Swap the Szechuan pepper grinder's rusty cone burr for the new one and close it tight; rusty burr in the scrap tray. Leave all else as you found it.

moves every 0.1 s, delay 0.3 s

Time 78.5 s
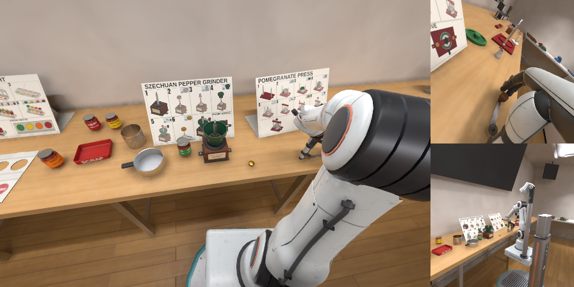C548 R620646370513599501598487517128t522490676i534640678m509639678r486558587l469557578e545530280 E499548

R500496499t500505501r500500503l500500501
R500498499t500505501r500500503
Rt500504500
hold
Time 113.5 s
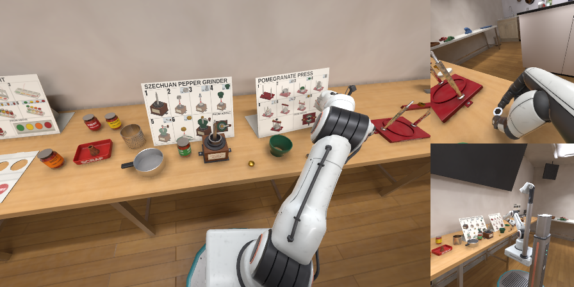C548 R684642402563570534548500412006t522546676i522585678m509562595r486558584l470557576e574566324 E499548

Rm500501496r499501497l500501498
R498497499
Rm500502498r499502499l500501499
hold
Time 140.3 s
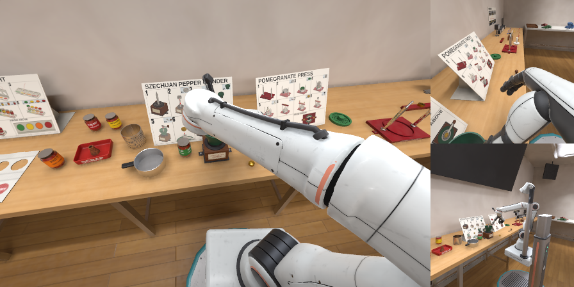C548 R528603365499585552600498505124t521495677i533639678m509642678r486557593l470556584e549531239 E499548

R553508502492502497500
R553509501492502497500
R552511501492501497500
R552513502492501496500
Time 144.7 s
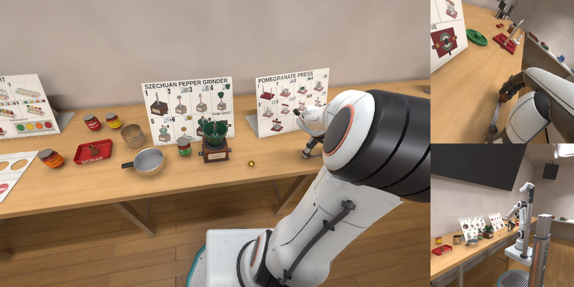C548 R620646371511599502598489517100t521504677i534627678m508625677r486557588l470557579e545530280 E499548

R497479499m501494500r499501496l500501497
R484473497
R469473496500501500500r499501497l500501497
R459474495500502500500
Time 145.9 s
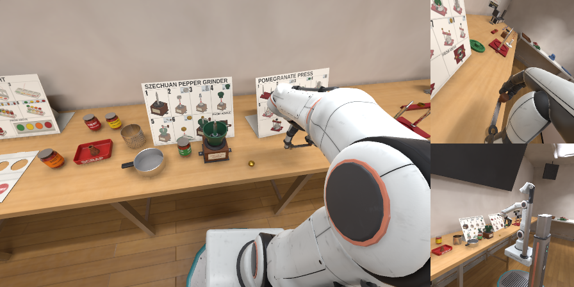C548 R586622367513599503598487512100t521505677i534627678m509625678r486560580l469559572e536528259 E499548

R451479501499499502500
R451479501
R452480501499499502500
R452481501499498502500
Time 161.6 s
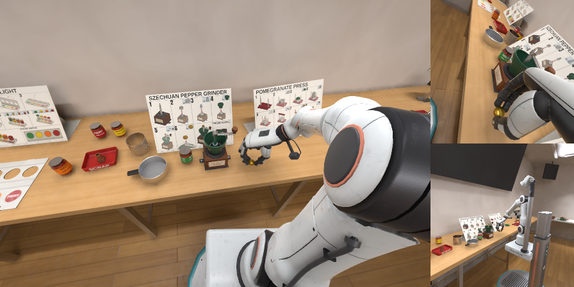C548 R540646358500600500407500537018t521546676i534586678m509585677r486560580l469560572e540529270 E499548

R500481499e500480501
R500482500e501480501
R500487500e502481503
R500493500e501489503
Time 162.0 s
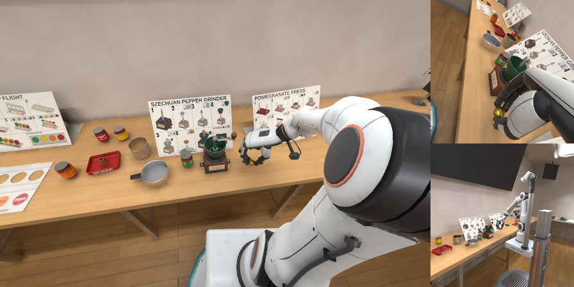C548 R540647358500600500407500537018t521546676i534586678m509585677r486560580l469560572e540528270 E499548

R500498499
hold
hold
hold
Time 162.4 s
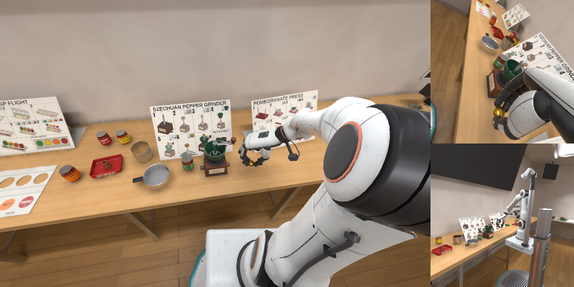C548 R540648358500600500407500537018t521546676i534586678m509585677r486560580l469560572e541528271 E499548

R496490501501496500500
R491481502501491500500
R486472503500486500500
R484468503499483500500
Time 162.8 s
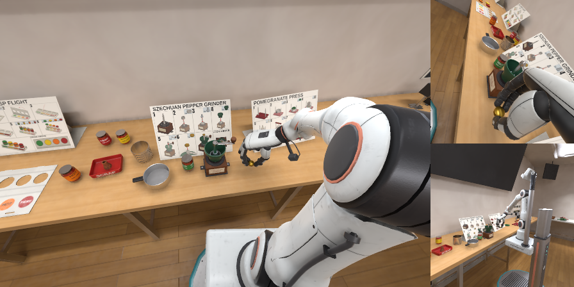C548 R540648358500600500407500536018t521546676i534586678m509585677r486560580l469560572e540528271 E499548

R481467505499482500500
R480470506499482501500
R478475507499482501500
R477479509499482501500
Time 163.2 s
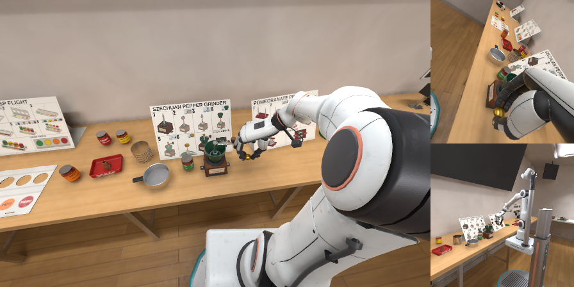C548 R532634360501600501401501512018t521546676i534586678m509585677r486560580l469560572e539528270 E499548

R475483510499482501500
R474487512499482501500
R472490513499482500500
R471492513500483500500
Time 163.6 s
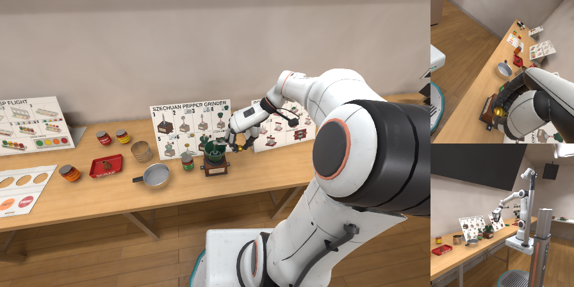C548 R522625364500600501401500484018t521546676i534586678m509585677r486560580l469560572e539529277 E499548

R471493513500483501500
R471494515500483501500
R472495517500483501500
R475496517500484501500
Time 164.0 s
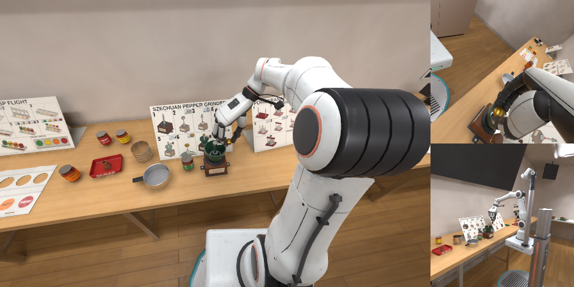C548 R509621370501600500409501458018t521546676i534586678m509585677r486560580l469560572e537532288 E499548

R482497518500487501500
R489498517500491500500
R496499511500496500500
hold
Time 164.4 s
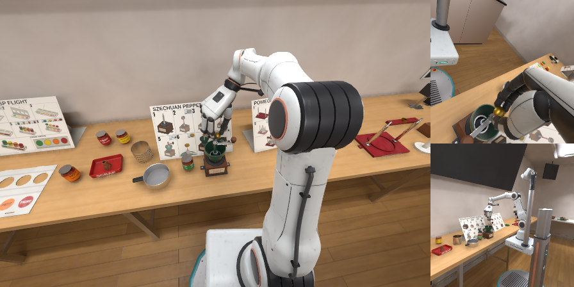C548 R499619377500600500422500438018t521546676i534586678m509585677r486560580l469560572e533537301 E499548

hold
hold
hold
R500499499
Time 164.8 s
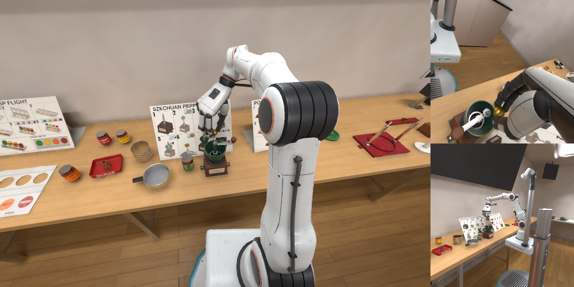C548 R497619380500600499424500435018t521546676i534586678m509585677r486560580l469560572e531540305 E499548

R501502497499500500500
R501507494496500500500
R502511493494500499500
R502512493494499499500
R501511494496499499500
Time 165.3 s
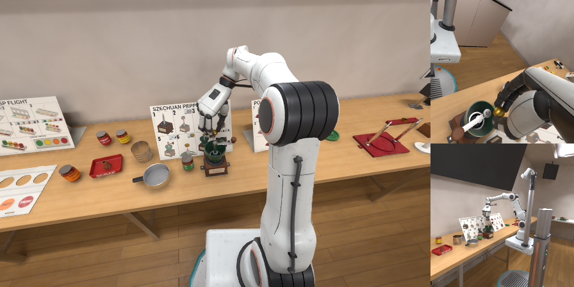C548 R497620380500600498424499435018t521546676i534586678m509585677r486560580l469560572e532539305 E499548

R501509496498500499500
R501506498
Rt502520494i498487496r499501499
hold
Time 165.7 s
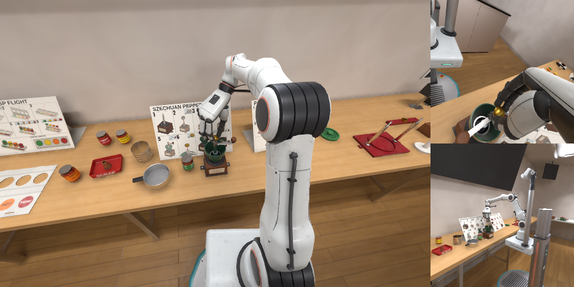C548 R498626377502600491424496435018t521546676i534586678m509585677r486560580l469560572e531542309 E499548

hold
hold
hold
hold
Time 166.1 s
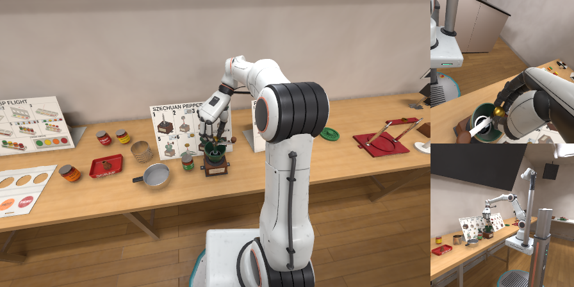C548 R498627377502600491424495435018t521546676i535585678m509584677r485561579l469560572e531542309 E499548

R501498498
hold
R501499499
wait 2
R501500499500501500500
R500501499
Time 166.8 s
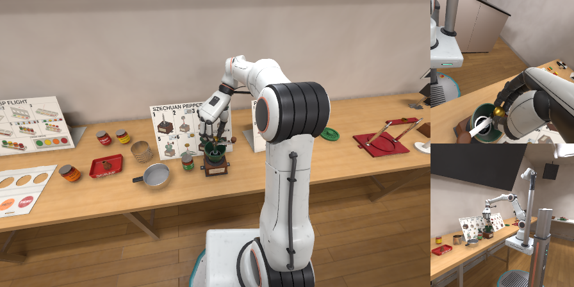C548 R498627377502600491424496435018t521546676i535585678m509584677r485561579l469560572e531542309 E499548

R500502499499501500500
R501503499
R501502499
R501501498
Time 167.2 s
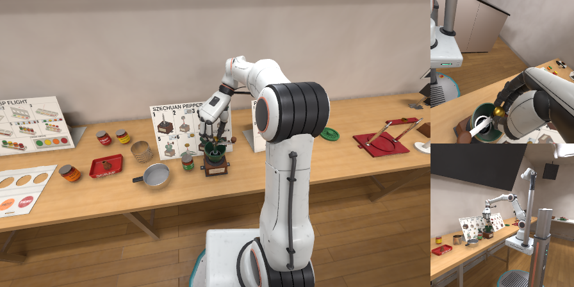C548 R498627377502600490424495436018t521546676i535585678m509584677r485561579l469560572e531542309 E499548

R501501499
R501502499
R500502499
R500501499
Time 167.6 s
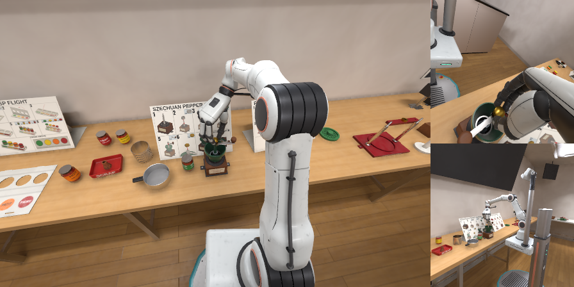C548 R498629377502599490423495436018t521546676i535585678m509584677r485561579l469560572e531542309 E499548

R501500499
Rt503520494i497487496
hold
hold
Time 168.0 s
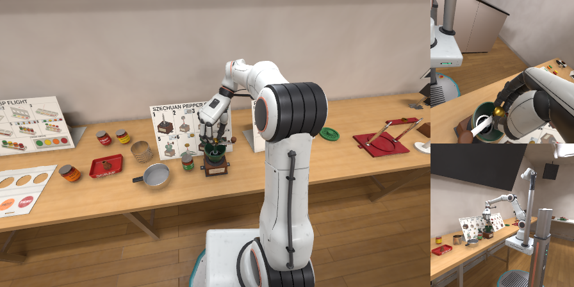C548 R498630377502599490423495436018t521546676i535585678m509584677r485561579l469560572e531542310 E499548

R501500499501520500500
R502500499501541500500
R503500499501549500500i497486495m500492497
R502500499501551501500
R502500498502551501500
R502500498502551500500
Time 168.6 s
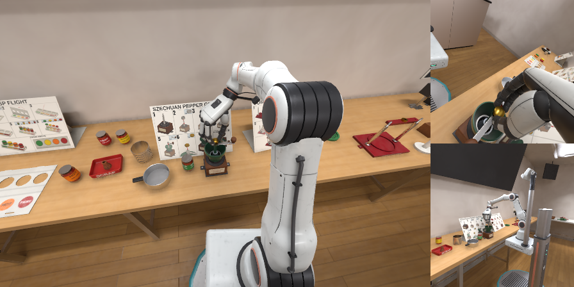C548 R498630377499599489405496470017t522546676i534585678m509583677r485561579l469560572e535536298 E499548

R502500498502546499500
R502500498502540499500
R501501498502536500500
R501501499502528500500
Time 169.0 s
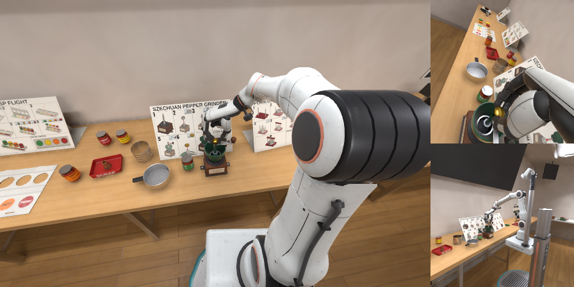C548 R498630377492599492407496536018t522545676i534585678m509583677r485561579l469560572e537530280 E499548

R501501499502521499500
R501501499501519498500
R501501499501519499500
R501502499501518499500
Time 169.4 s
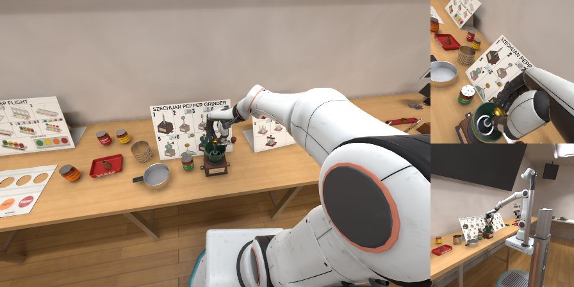C548 R498630377489599497437495578017t522545676i534585678m509583677r485561579l469560572e537528262 E499548

R502502499500517499500
R502502499500516499500
R501502499500515499500
R501502499500514499500t501521493m500494497
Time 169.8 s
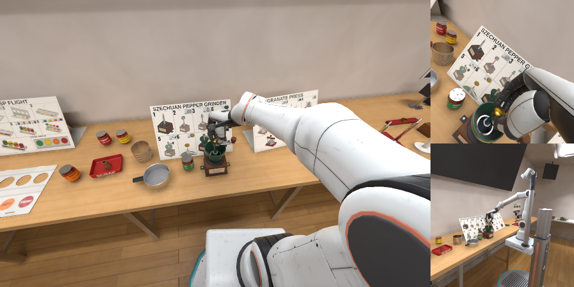C548 R498630377489599501465495593017t522545676i534585678m509583677r485561579l469560572e538528253 E499548

R502502500500515499500
R502502500500515499500
R502502500500515499500
R502502499500516499500
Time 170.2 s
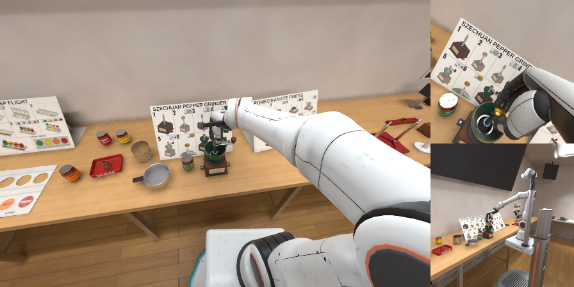C548 R498630377490599504487495599017t522545676i534585678m509583677r485561579l469560572e540528250 E499548

R502502500500519498500
R502502500500521498500
R502502500500522499500
R502501500499522499500
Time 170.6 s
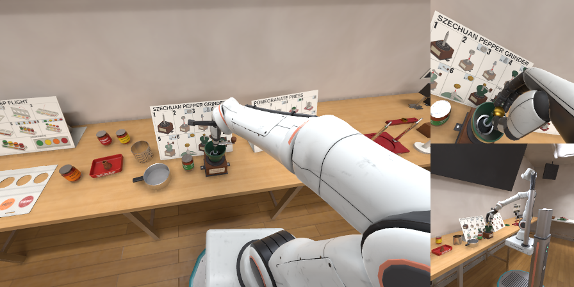C548 R498630377491599506510495599018t522545676i534585678m509583677r485561579l469560572e541528251 E499548

R502501500499529499500
R502501500500538499500
R502501500500544499500
R502501500499547499500
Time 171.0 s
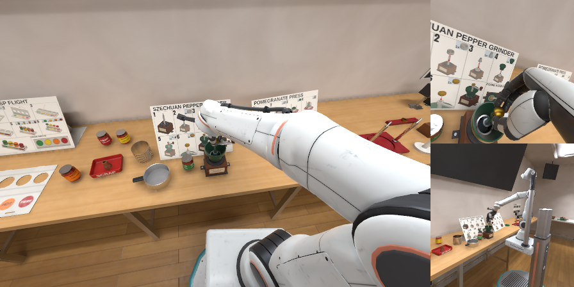C548 R498630377493599508538495592018t522545676i534584678m509583677r485561579l469560572e540528255 E499548

R501501500498550499500
R501501500498551499500i497488496m500495499
R501501500499551499500
R501501501499551499500
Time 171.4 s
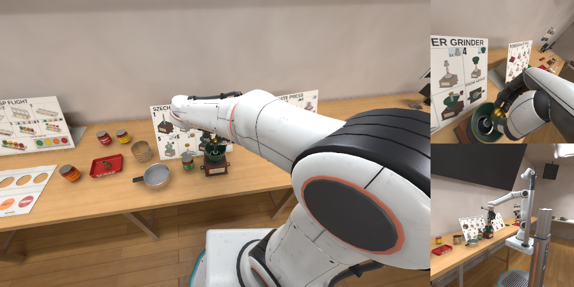C548 R498630376498599511585495553018t521544676i534584678m509583677r485561579l469560572e530528270 E499548

R501501501498551499500
R501501501498551500500
R501501501499552500500
R501501501500551500500
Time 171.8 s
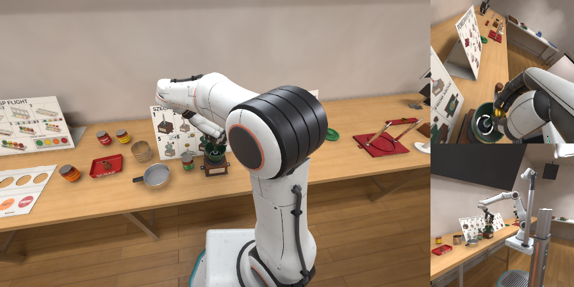C548 R498630376507599508595495470018t520544676i534584678m509583678r485561579l469560572e514538297 E499548

R501501501500551501500t505522494m499493497
R502501501500552501500
R502501501500549501500
R502500501500546501500
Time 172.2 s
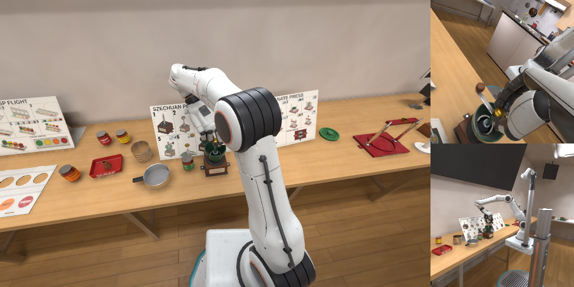C548 R498630376511599500547495412018t519545676i534584678m509584678r485561579l469560572e514548313 E499548

R502500501500540501500
R502500500500525502500
hold
hold
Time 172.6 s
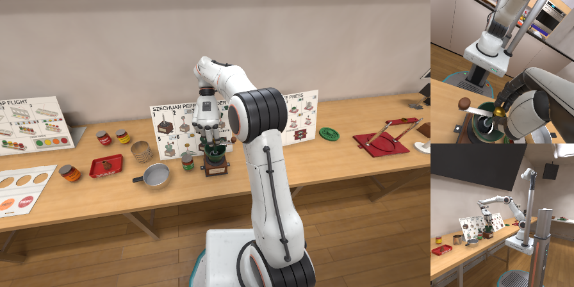C548 R498630377509599493477495403017t520545676i534585678m509584678r485561579l469560572e522549317 E499548

hold
Rt502511497i498493497m500496498
Rt499500500i500499500m500499500
R501500499500499500500t500499500i500501500m500501500
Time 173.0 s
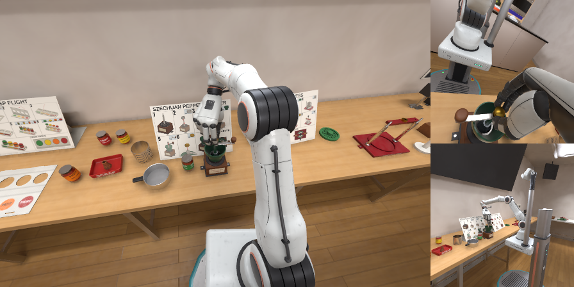C548 R498630377507599491463494407018t521546676i534585678m509584678r485561579l469560572e524548316 E499548

Rt500498500i500501500m500502500
R501501499500498500500t500498500i500502500m500502500
R501500499501494500500t500498500i500502500m500503500
R500499498501480500500t501494500i500509500m500509500r500500504l501498504
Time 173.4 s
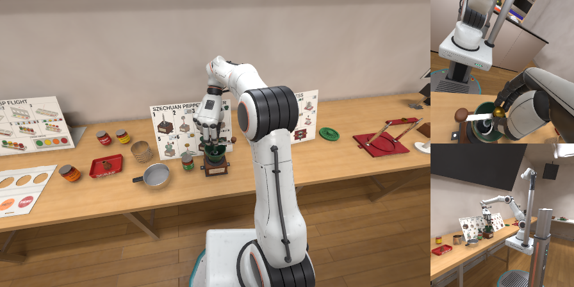C548 R498630377506599492464494407022t520543676i534587678m509586678r485561579l469560572e524548316 E499548

R500499498500465500500t501496500i499507500m500509500r500498505l500498504
R500500498500455500500m500506500r500497510l501497508
R500500497500450499500m500501500l500499505
R500499496500447499500r500500505l500500504
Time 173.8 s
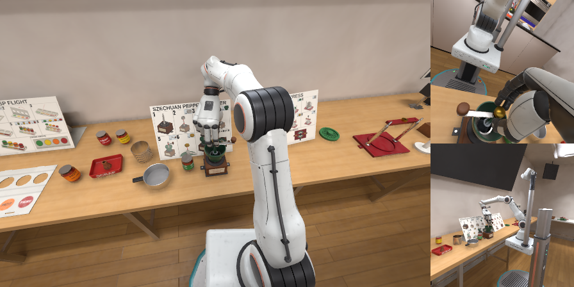C548 R498630376507600494485495401032t521539676i534593678m509592678r485560582l469558574e522549316 E499548

R501499497500446499500i500499500r500500503l501500502
R503498497500446498500r500500503l501500502
R503498497501446498500l501500502
R502498498501446499500r500500502l500500502
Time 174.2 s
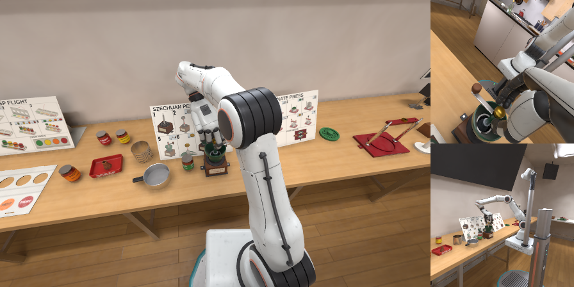C548 R498631376508600502566496425036t521538676i533595678m509595678r486558590l469557581e513544307 E499548

R502498498500445500500
R502498498500447500500l501499501
R503498498501450500500l501499501
R502498499501451500500
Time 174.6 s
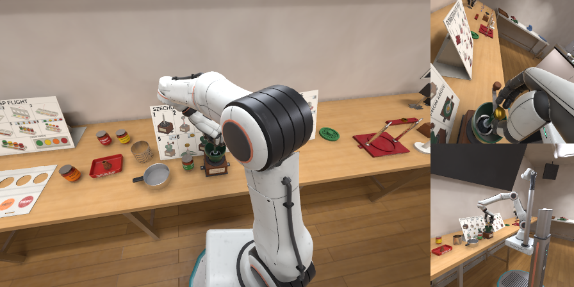C548 R498630376505600508600495498035t521538676i533594678m509595678r486558593l469556584e518534288 E499548

R502498499501453501500
R502499499501455501500
R502499499501461501500
R502498499501466501500
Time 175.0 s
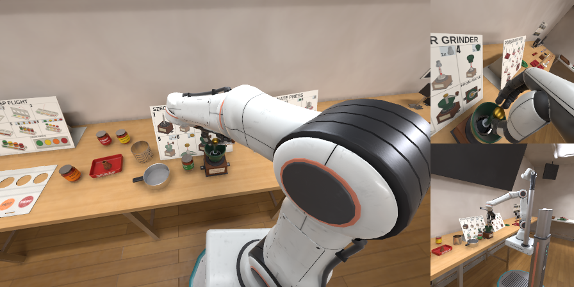C548 R498630377498600508575496566035t521538676i533594678m509595678r486557594l470555584e532528268 E499548

R502498499501468502500
R501499500501472502500
R501498500501479502500
R501498500501485501500
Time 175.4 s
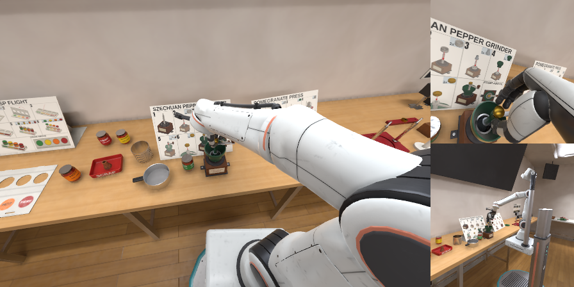C548 R498631376494600506529496596035t521538676i533594678m509595678r486557594l470555584e540528255 E499548

R502498500501486501500
R501499500501486501500
R501499500501486502500
R501499500500486501500
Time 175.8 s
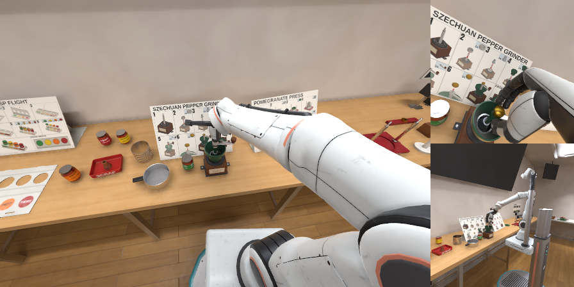C548 R498630376493600505505496600035t521538676i533594678m509595678r486557594l470555584e541528251 E499548

R501499501500486501500
R501499501500486501500
R501500500500486501500
R500499500500485501500
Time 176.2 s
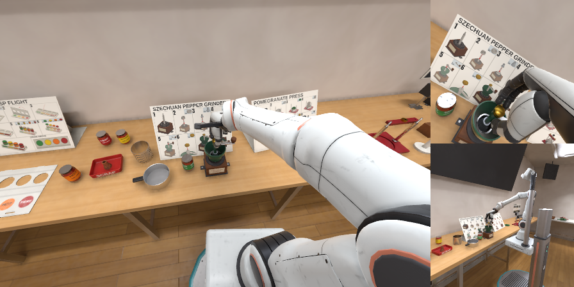C548 R498630377491600503480495598035t521538676i533594678m509595678r486557594l470555584e539528251 E499548

R500499500500484501500
R500499501500485501500
R500499501500485502500
R501499500500484501500
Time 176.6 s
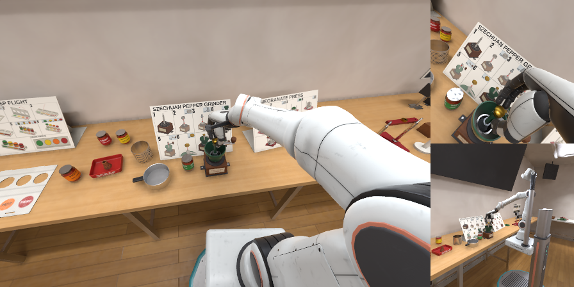C548 R498630377491600501458495591035t521538676i533594678m509595678r486557594l470555584e538528254 E499548

R501499500500480501500
R500499500499473501500
R500500501499469501500
R500500501499465501500
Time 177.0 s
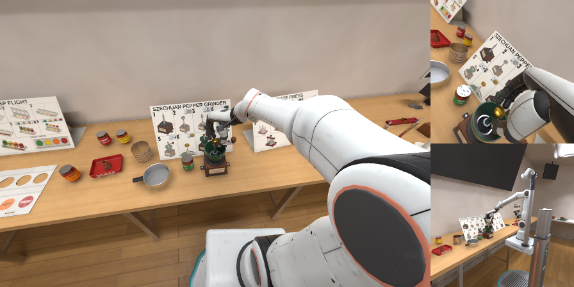C548 R498630377491600499436495577035t521538676i533594678m509595678r486557594l470555584e537528261 E499548

R500500500499458501500
R500500500499453500500
R500500500498450500500
R500500500498449500500
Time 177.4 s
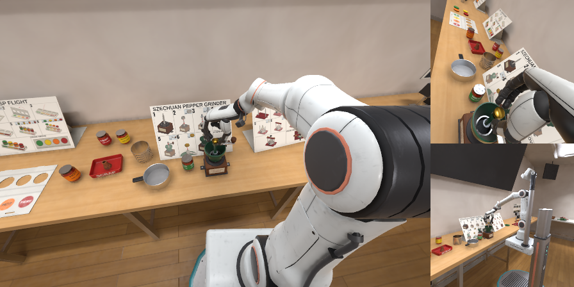C548 R498630377493600495405495532035t521538676i533594678m509595678r486557594l470555584e537529279 E499548

R499501500498450500500
R499501499497452499500
R499501499497469499500
R500500499
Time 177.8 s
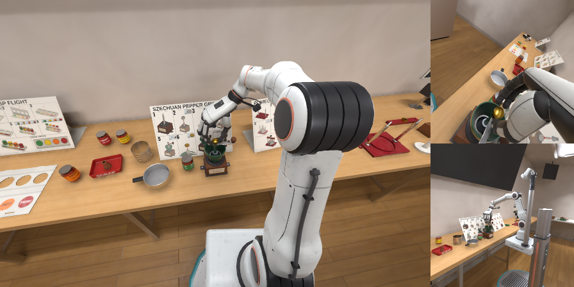C548 R497630377498600493409495458035t521538676i533594678m509595678r486557594l470555584e534538302 E499548

hold
hold
hold
hold
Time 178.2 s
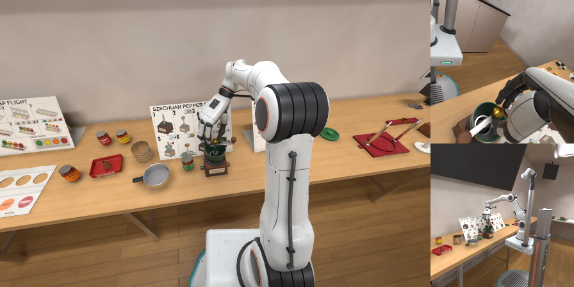C548 R497630377501600490424495435035t521538676i533594678m509595678r486557594l470555584e531542309 E499548

R502500497506500500500t500504500i500494499m500495500
R502501496510500501500t500510500m500489500
R502499496508500501500t500511500i500494500m500489500
Rt500501500i500496500m500495500
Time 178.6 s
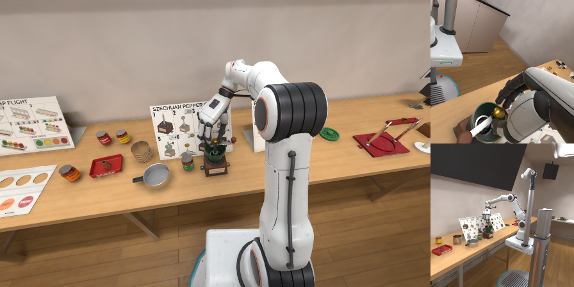C548 R498630376501600493424497435033t521539676i533593678m509594678r486557594l470555584e531541307 E499548

Rt500497499i500496500m500500499
R501499499500503500500t501505499i500499500m500496499
R502499499500521500500t501514497i499496498m500493497r500500497l500500498
R502499499500540500500t501517496i499495498m500491497r500500496l501501496
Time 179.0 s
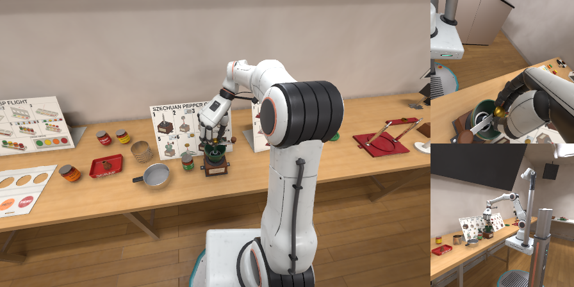C548 R498630376501600500424500435023t521543677i533586678m509587678r486557594l470555584e532538303 E499548

R502499499501549500500t502516496i499493498r500500496
R501499499501551500500t503517495i499492497m500491496r500500496l501501496
R501499498502549500500t503519494i498491497m499490495r500500496l501501497
R501499498502546500500m499490496r500501496l501501497
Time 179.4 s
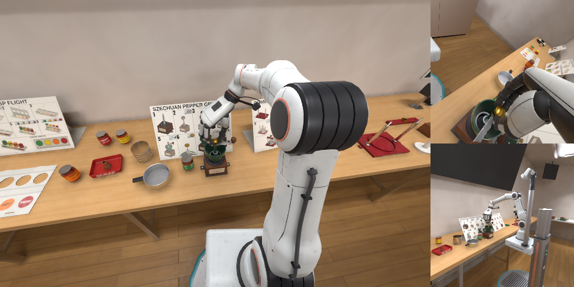C548 R498631376501600499405501470018t521546676i534586678m509585678r486557590l470556581e534535297 E499548

R501499498502541500500r500501496l500501497
R501499499502535500500r500501496l500501497
R501499499502532500500
R501499499502528499500r500501496l500501497
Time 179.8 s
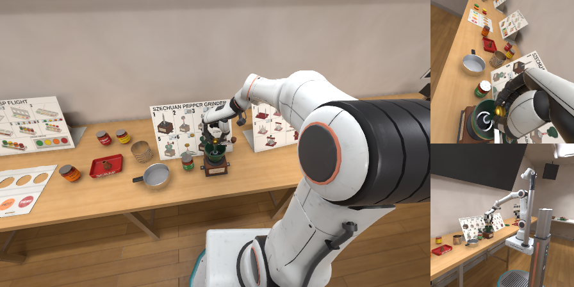C548 R498631377501600497408502540017t521547676i533586677m508584677r486558586l470557577e536529276 E499548

R501499499502523499500
R501500499501520499500
R502500499501518499500r499502499
R502500500501518499500
